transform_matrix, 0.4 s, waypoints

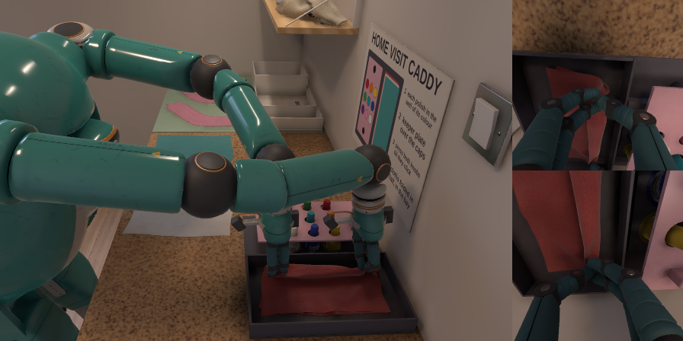R 690 -115 827, 15 0 -99, -1 100 0, 0, tips 0 -13 143, 12 -6 144, -12 -2 143. L 504 -121 825, 5 -3 -100, -1 100 -3, 0, tips 0 6 142, 12 -6 142, -12 1 146. Base. Camera 415 -712 1411, 6 85 -52, 100 -5 3
right matrix: -0.988 -0.008 0.155 0.690 -0.007 1.000 0.005 -0.115 -0.155 0.003 -0.988 0.827; gripper: 0.000; thumb: 0.000 -0.013 0.143; index: 0.012 -0.006 0.144; middle: -0.012 -0.002 0.143
left matrix: -0.998 -0.005 0.055 0.504 -0.007 1.000 -0.030 -0.121 -0.054 -0.030 -0.998 0.825; gripper: 0.000; thumb: 0.000 0.006 0.142; index: 0.012 -0.006 0.142; middle: -0.012 0.001 0.146
base: 0.000 0.000 0.000

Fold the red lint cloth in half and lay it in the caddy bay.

right matrix: -0.988 -0.009 0.154 0.690 -0.008 1.000 0.005 -0.112 -0.154 0.003 -0.988 0.828; thumb: 0.000 0.007 0.131; index: 0.012 -0.023 0.133; middle: -0.012 -0.016 0.134
left matrix: -0.998 -0.002 0.057 0.504 -0.004 0.999 -0.031 -0.119 -0.057 -0.032 -0.998 0.826; thumb: 0.000 -0.014 0.129; index: 0.012 0.005 0.137; middle: -0.012 0.022 0.133
